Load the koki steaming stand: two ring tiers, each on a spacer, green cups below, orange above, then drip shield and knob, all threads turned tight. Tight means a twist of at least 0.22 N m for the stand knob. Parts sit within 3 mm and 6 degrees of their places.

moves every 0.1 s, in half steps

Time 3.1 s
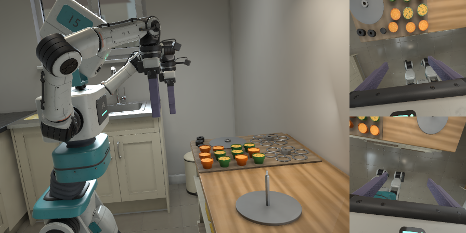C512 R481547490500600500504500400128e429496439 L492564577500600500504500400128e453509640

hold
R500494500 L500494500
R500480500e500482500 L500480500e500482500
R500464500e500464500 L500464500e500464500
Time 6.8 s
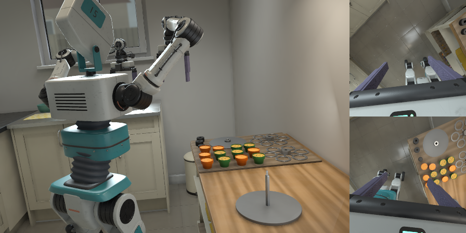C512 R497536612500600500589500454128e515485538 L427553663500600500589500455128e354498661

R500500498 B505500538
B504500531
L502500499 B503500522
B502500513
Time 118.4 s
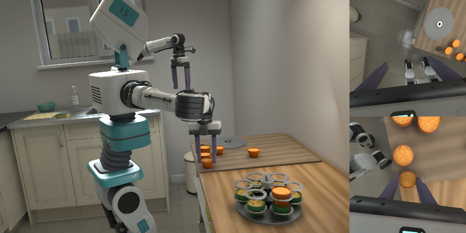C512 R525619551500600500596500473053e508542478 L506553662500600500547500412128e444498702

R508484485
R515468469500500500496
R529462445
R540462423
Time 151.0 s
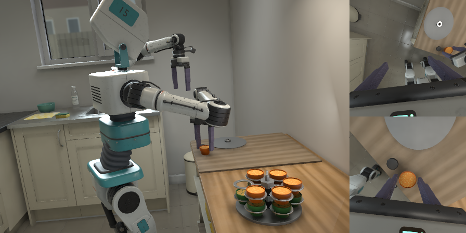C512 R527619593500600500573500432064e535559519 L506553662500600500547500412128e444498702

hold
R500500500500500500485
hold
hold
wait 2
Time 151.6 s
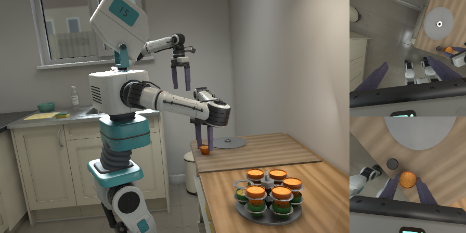C512 R527619593500600500573500432053e535560519 L506553662500600500547500412128e444498702

hold
R499496498
R502484482
R507470463
R511466433
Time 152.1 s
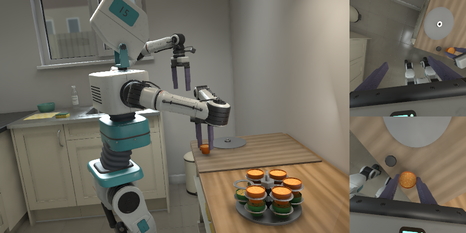C512 R528616589500600500573500432053e534558515 L506553662500600500547500412128e444498702

R513468409
R516474397
R516478395
R516478395
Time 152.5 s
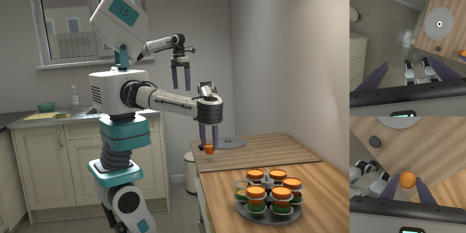C512 R531610568500600500573500432053e523550494 L506553662500600500547500412128e444498702

R517478393
R517478393
R517478393
R517478393
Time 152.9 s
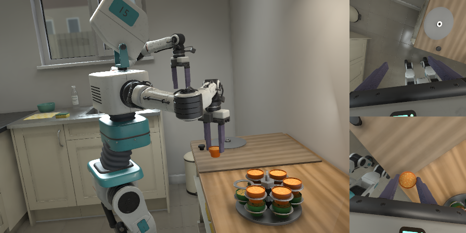C512 R534605545500600500573500432053e505540476 L506553662500600500547500412128e444498702

R516478395e412462453
R516478395e414472462
R519478393e420474471
R519480393e431476480
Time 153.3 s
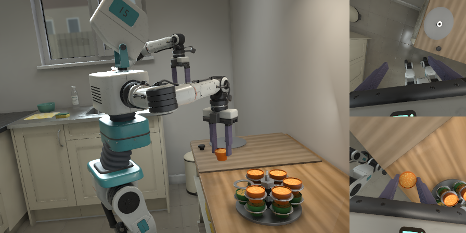C512 R538600522500600501573501432053e486532467 L506553662500600500547500412128e444498702

R517480393
R517478393
R517478393
R517482393
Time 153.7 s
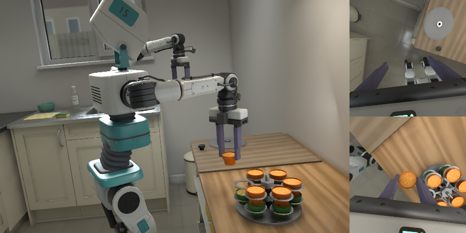C512 R541595498500600500573501432053e474528465 L506553662500600500547500412128e444498702

R517486393
R518494395e482500498
R517504401e492506498
R513516427
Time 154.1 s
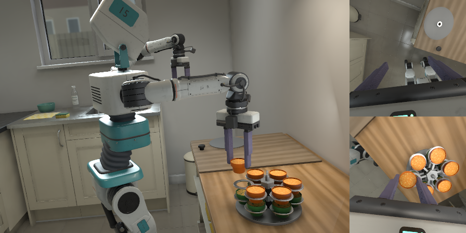C512 R544594478500600501573501432053e471528465 L506553662500600500547500412128e444498702

R508526457
R505520481
hold
hold
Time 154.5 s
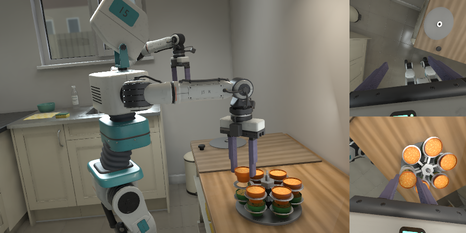C512 R546598469500600500573500432053e471528465 L506553662500600500547500412128e444498702

hold
R500506502
R501516504
R501528502
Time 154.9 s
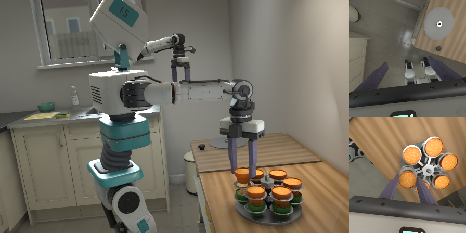C512 R546599470500600500573500432053e471528465 L506553662500600500547500412128e444498702

R502536500
R500532500
R500522500500500498511
hold
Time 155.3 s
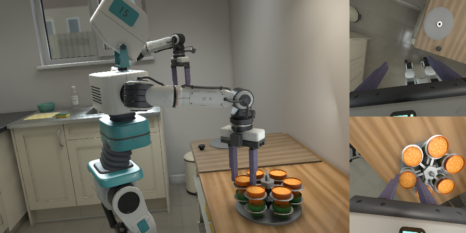C512 R546606470500600500573500432053e472529465 L506553662500600500547500412128e444498702

R498502500500500500500
hold
R500496500
R501476502
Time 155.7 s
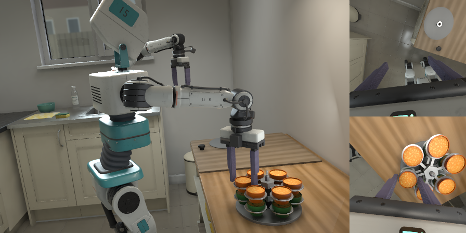C512 R546606470500600500573500432064e471529465 L506553662500600500547500412128e444498702

R502454511
R504452546
R506464581
R507482602
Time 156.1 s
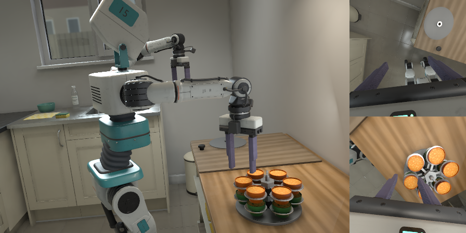C512 R547597479500600500573499432064e473528465 L506553662500600500547500412128e444498702

R508496607e542514506
R510504609e550520507
R509506611502500500482e557520511
R509508611e566522517
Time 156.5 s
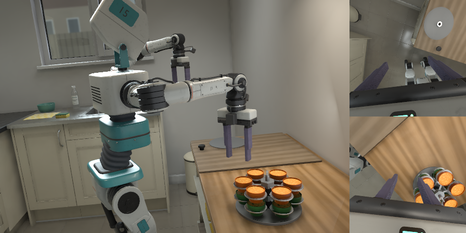C512 R549597500500600499573499432064e483531467 L506553662500600500547500412128e444498702

R510512609
R510516609
R510514609
R508514609
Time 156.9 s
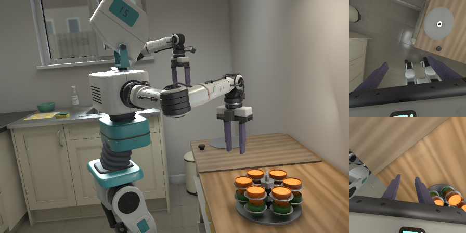C512 R551600527500600500573500432046e500537473 L506553662500600500547500412128e444498702

R508514609
R510514609
R510514609
R510514609
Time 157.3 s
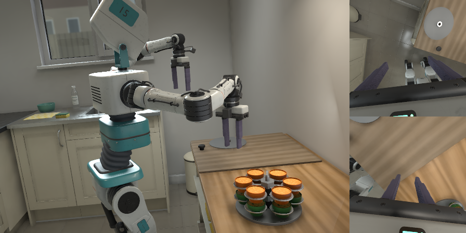C512 R553603551500600500573500432046e517546486 L506553662500600500547500412128e444498702

R510514609e567524583
R510514609
R510514609
R508516609
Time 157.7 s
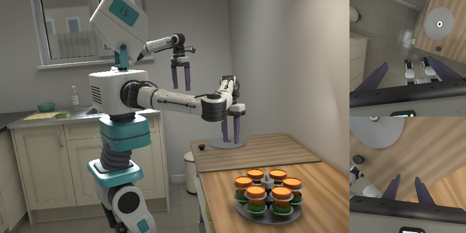C512 R555606572500600500573500432046e531551505 L506553662500600500547500412128e444498702

R508514609
R510512609
R510514609
R510514609
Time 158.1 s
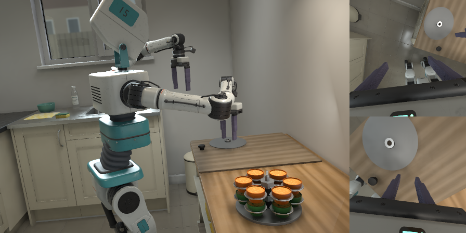C512 R558609598500600499573500432046e538555527 L506553662500600500547500412128e444498702

R510514609
R511516605e503494601
R508520598
R508526572
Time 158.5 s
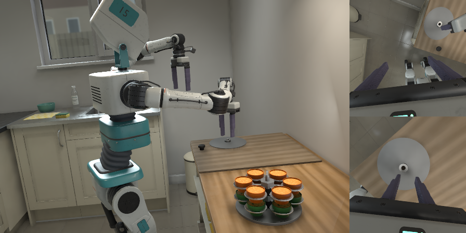C512 R559613621499600499573500432046e539554550 L506553662500600500547500412128e444498702

R505530542
R504522517
hold
hold
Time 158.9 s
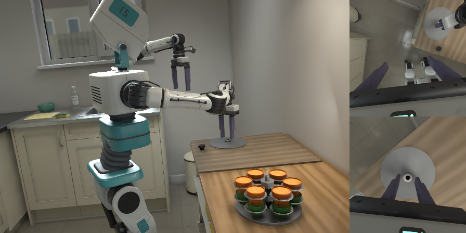C512 R560617627500600500573500432046e538556556 L506553662500600500547500412128e444498702

hold
hold
R500512498
R500524498
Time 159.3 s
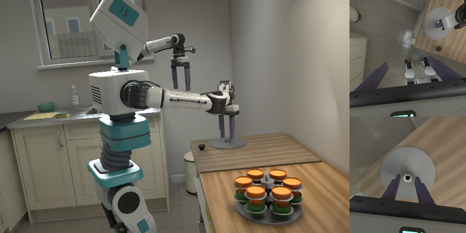C512 R560618627500600500573500432046e538556555 L506553662500600500547500412128e444498702

R500526498
R500520500
R500510500
hold
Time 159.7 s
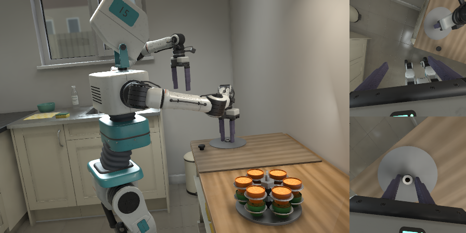C512 R560622627500600500573500432046e537558555 L506553662500600500547500412128e444498702

R500502500500500500478
hold
hold
hold
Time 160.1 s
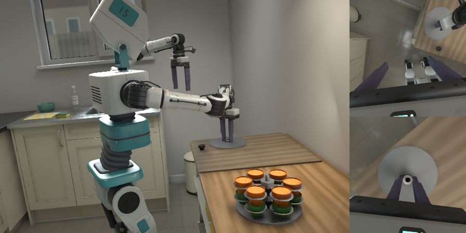C512 R560622627500600500573500432032e537558555 L506553662500600500547500412128e444498702

R499500496
R500486482
R501472461500500500492
R503462435
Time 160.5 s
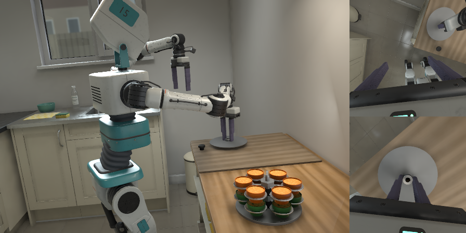C512 R560618621500600500573500432032e538558551 L506553662500600500547500412128e444498702

R502464410
R504468396
R502474392e496482401
R502476394
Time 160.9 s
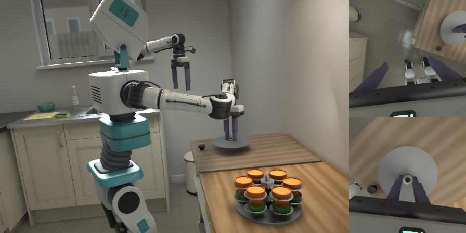C512 R561612598501600501573500432032e538555530 L506553662500600500547500412128e444498702

R502474394
R502474392
R502476392
R502476392
